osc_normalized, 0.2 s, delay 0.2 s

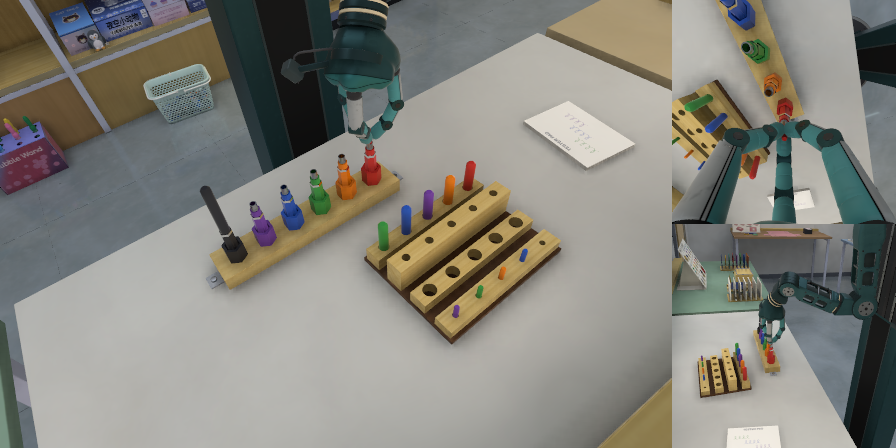R 327 -102 128, 0 0 -100, -56 83 0, 1, tips 0 -8 151, 7 4 152, -9 5 152. Camera 746 -411 546, -56 31 -77, 59 80 -11

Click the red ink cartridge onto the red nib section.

[0.016, -0.005, 0.054, -0.007, -0.015, 0.001, 0.92, 0.000, 0.000, 0.000, 0.000, 0.000, 0.000, -0.002, 0.004, 0.006]
